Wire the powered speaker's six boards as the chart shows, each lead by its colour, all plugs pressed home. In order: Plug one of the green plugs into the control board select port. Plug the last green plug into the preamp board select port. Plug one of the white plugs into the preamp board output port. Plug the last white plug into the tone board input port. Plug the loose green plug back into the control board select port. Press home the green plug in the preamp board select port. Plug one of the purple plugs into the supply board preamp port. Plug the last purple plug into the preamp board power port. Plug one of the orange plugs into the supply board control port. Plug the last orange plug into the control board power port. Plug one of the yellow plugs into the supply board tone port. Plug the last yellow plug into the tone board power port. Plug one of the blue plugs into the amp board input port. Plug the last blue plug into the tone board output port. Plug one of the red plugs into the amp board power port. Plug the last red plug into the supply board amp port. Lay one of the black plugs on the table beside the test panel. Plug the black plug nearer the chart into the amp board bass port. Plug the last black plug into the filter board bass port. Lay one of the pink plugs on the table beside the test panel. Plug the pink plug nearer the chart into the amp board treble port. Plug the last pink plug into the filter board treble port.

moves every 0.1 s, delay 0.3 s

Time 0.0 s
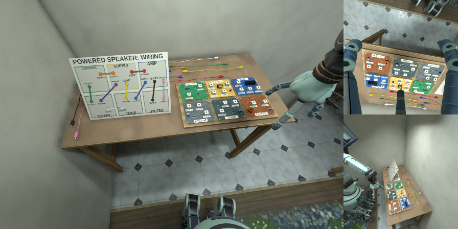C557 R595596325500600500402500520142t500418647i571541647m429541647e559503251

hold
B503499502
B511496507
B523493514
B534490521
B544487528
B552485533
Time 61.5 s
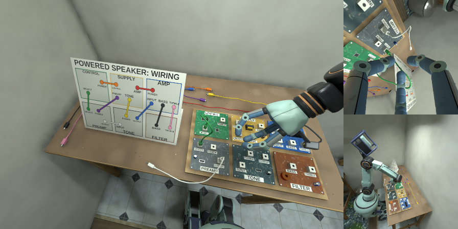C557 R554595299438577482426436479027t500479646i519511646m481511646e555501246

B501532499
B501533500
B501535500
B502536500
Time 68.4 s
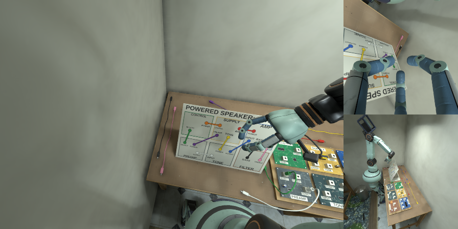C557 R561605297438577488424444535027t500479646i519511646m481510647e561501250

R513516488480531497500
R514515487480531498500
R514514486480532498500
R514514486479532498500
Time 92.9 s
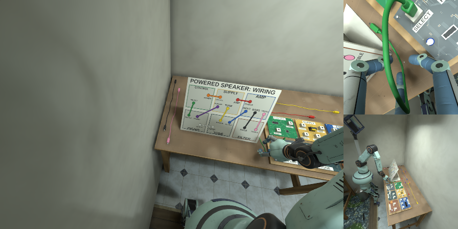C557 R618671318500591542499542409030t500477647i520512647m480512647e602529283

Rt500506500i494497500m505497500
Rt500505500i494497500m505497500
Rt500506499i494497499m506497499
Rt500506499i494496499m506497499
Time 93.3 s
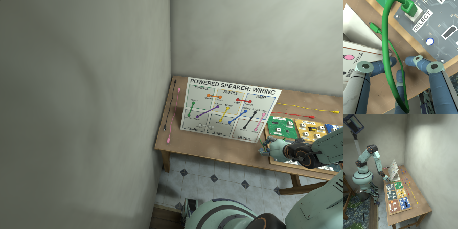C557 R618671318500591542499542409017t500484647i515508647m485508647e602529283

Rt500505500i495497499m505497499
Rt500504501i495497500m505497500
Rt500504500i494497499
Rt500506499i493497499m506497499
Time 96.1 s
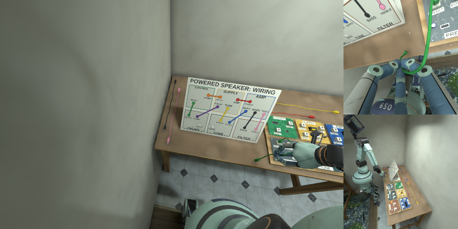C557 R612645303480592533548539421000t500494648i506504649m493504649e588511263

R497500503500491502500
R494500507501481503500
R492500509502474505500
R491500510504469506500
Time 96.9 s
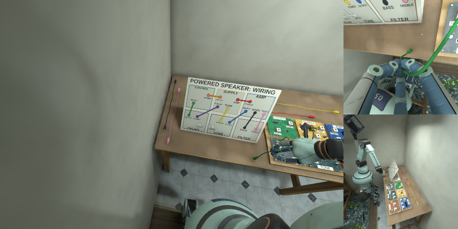C557 R608645307460589524573546450000t500494648i506504649m493504649e594516269

R490503514500470510500
R491504513500471511500
R492507512501475511500
R493510510502480510500
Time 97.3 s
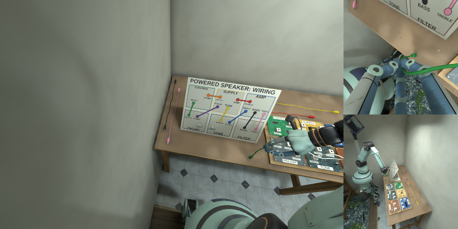C557 R603646311442581503581558490000t500494648i505504649m493504649e599525280

R497515506501489506500
R501518502
R506519502501500499500
R511519503501500498500
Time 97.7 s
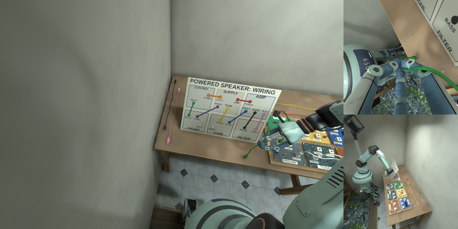C557 R599649316433572483570569518000t500494648i505504649m493504649e603536290

R513518503
R512517502500500498500
R511515503501500497500
R511512504501500496500
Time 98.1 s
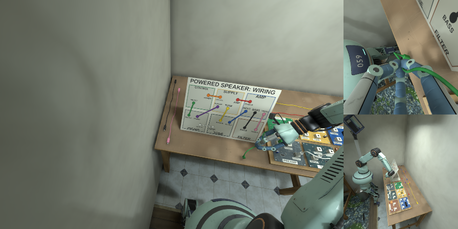C557 R603657317434573482570569519000t500494648i505504649m493504649e607543293

R511511504501500496500
R510510503501500496500
R509509503501500496500
R507507502501500497500
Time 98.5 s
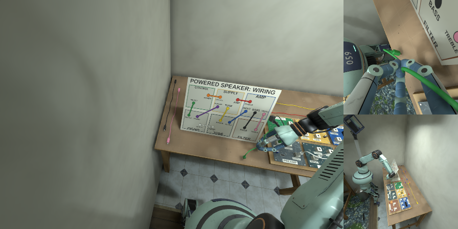C557 R608663318437576483573566519000t500494648i505504649m493504649e609547294

hold
hold
hold
R498492500500503501500
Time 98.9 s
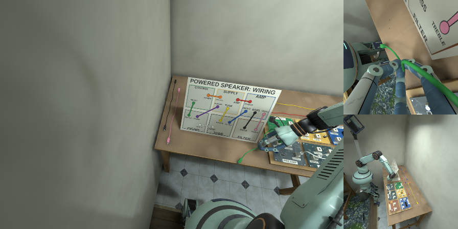C557 R611667319440579484576562520000t500494648i505504649m493504649e610548294

R495484500500506503500
R491479499499508504500
R489478499499509504500
R487478500499509504500
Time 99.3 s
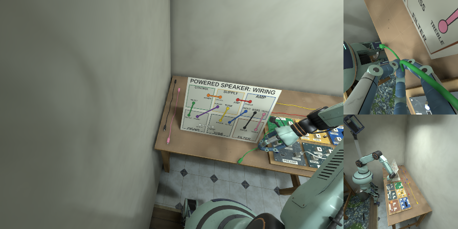C557 R611665319439578486576563518000t500494648i505504649m493504649e609546293

R487478500500510503500
R485479501500511503500
R485483501500510503500
R489495501500507502500
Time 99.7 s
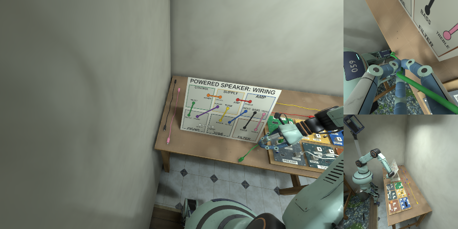C557 R605655319434574493574567507000t500494648i505504649m493504649e607538289

R495506501500504501500
R500514500
R504517500500499499500
R507518499500497498500
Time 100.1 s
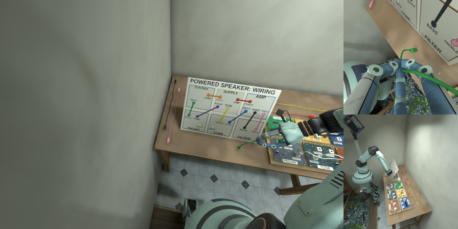C557 R600650320431572502572569498000t500494648i505504649m493504649e605535287

R510519499500497497500
R513519500500497496500
R513517500500496495500
R511515500500496496500
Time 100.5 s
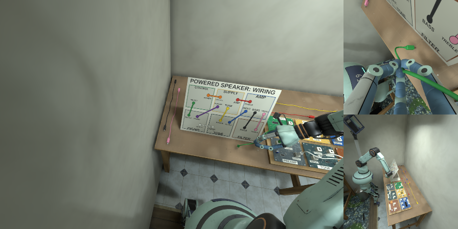C557 R602658320432573501573568499000t500494648i505504649m493504649e608540289

R509513500500497498500
R510512501500498498500
R509512500500498498500
R508512500500497498500
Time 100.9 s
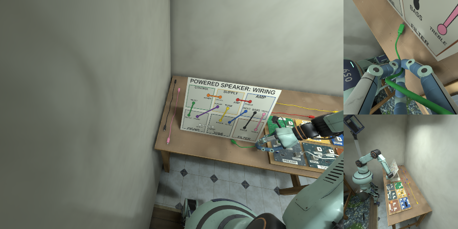C557 R607665320436577497577564503000t500494648i505504648m493504649e611545291

R507510500
R505505500500499499500
hold
R500500500
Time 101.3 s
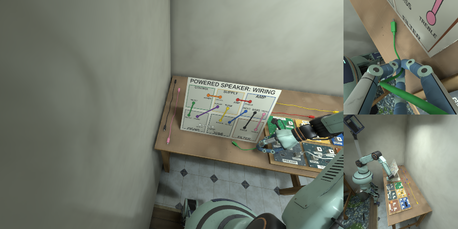C557 R611670320438578495578562506000t500494648i505504648m493504649e613550292

hold
hold
R500501494500503500500
R499501488500506500500
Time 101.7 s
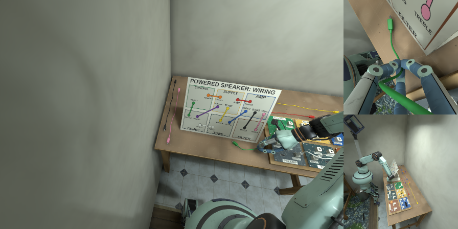C557 R612671320439579495579561506000t500494648i505504648m493504649e613550292

R499501485500508500500
R500501484500509500500
R500501484500508500500
R500501484500508500500
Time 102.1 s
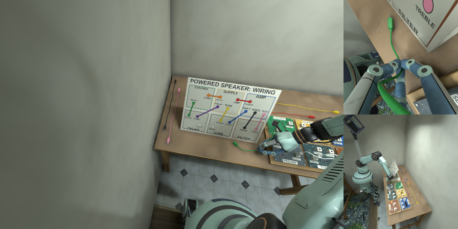C557 R612672316439579498579561502000t500494648i505504648m493504649e614548289

R500501485500508500500
R499501487500507500500
R499500493500504500500
hold
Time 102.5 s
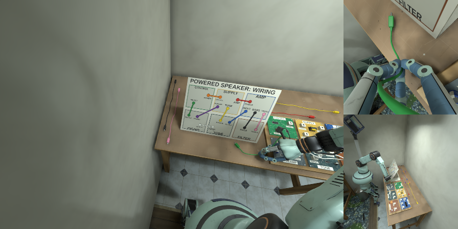C557 R612672310439579506578561491000t500494648i505504648m493504649e617545284

hold
R500501500
hold
hold
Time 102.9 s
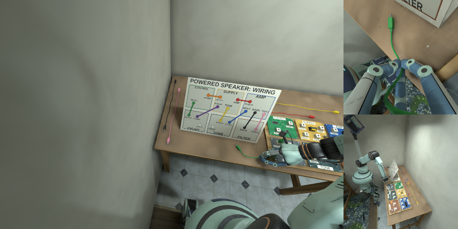C557 R612672307439579510578561488000t500494648i505504648m493504649e617544283

hold
Rt500503496i494496494m507496494
R501500500t500485499i512506498m490506498
Rt500473499i523513498m479513498
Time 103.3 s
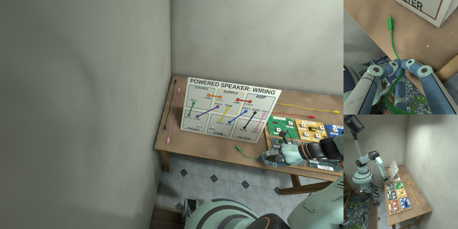C557 R612672307439579510578562488000t500494648i505504648m493504649e617544283

Rt500473500i525515499m477515499
Rt500484500i518510500m483510500
Ri508504500m493504500
Rt500499500i502501501
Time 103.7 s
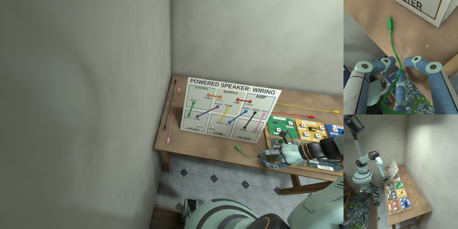C557 R612672307439579510578562488039t500471647i523513646m477513646e617544283

hold
R501498500
R502496499
R505492499
R507487499
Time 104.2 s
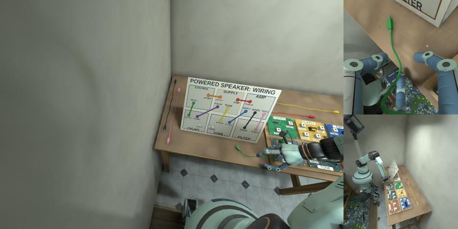C557 R612672307439579509578562488054t500465647i531517647m470517646e617544283

R509479499
R509473499
R507468498
R505464499
